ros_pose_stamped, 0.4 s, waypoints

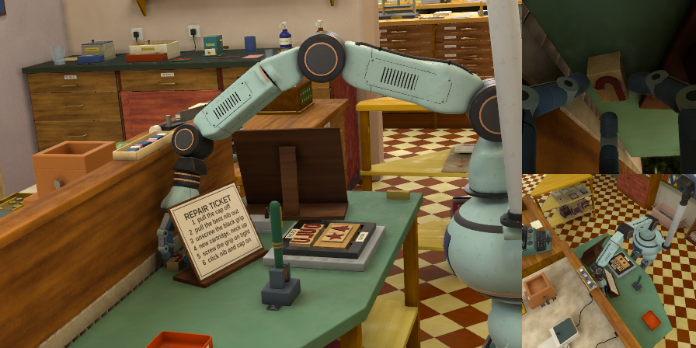R 647 226 32, 9 40 -91, -74 64 21, 40, tips 0 -28 147, 24 14 146, -24 14 147. Base. Camera -141 1678 650, 35 -90 -26, -94 -34 -8
pose: {position: {x: 0.6468, y: 0.2257, z: 0.0319}, orientation: {x: -0.392, y: 0.896, z: 0.168, w: 0.123}}
gripper: {position: 0.0402}
thumb: {thumb_x: 0.0000, thumb_y: -0.0285, thumb_z: 0.1470}
index: {index_x: 0.0245, index_y: 0.0137, index_z: 0.1464}
middle: {middle_x: -0.0240, middle_y: 0.0139, middle_z: 0.1467}
base: {forward: 0.0000, left: 0.0000, turn_left: 0.000}

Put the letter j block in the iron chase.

pose: {position: {x: 0.6468, y: 0.2255, z: 0.0320}, orientation: {x: -0.391, y: 0.896, z: 0.168, w: 0.123}}
gripper: {position: 0.0284}
thumb: {thumb_x: 0.0000, thumb_y: -0.0225, thumb_z: 0.1470}
index: {index_x: 0.0212, index_y: 0.0126, index_z: 0.1465}
middle: {middle_x: -0.0176, middle_y: 0.0103, middle_z: 0.1468}
